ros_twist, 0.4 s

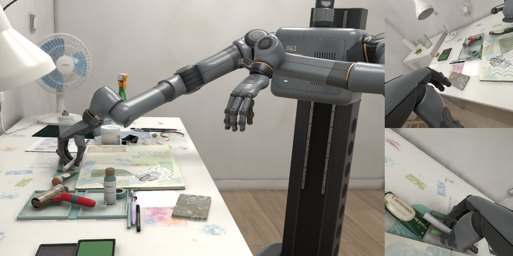R 711 -491 24, -1 -1 -100, 51 -86 1, 14, tips 17 32 124, 25 62 125, 6 63 125, -14 63 121. L 490 -39 190, 0 0 -100, -100 0 0, 84, tips 17 4 124, 28 -96 125, 6 -97 125, -17 -97 121. Camera 1431 489 415, -78 -58 -23, -60 80 5

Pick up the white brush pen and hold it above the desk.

right_twist: {linear: {x: 0.000, y: 0.000, z: 0.000}, angular: {x: 0.00, y: 0.00, z: 0.00}}
right_gripper: {position: 0.000}
right_thumb: {thumb_x: 0.000, thumb_y: 0.008, thumb_z: -0.004}
right_index: {index_x: 0.001, index_y: -0.009, index_z: -0.002}
right_middle: {middle_x: 0.000, middle_y: -0.013, middle_z: -0.001}
right_ring: {ring_x: 0.003, ring_y: -0.014, ring_z: 0.000}
left_twist: {linear: {x: 0.000, y: 0.000, z: 0.000}, angular: {x: 0.00, y: 0.00, z: 0.00}}
left_gripper: {position: 0.050}
left_thumb: {thumb_x: 0.000, thumb_y: -0.037, thumb_z: 0.001}
left_index: {index_x: -0.004, index_y: 0.039, index_z: 0.000}
left_middle: {middle_x: 0.000, middle_y: 0.037, middle_z: 0.000}
left_ring: {ring_x: 0.003, ring_y: 0.038, ring_z: 0.000}
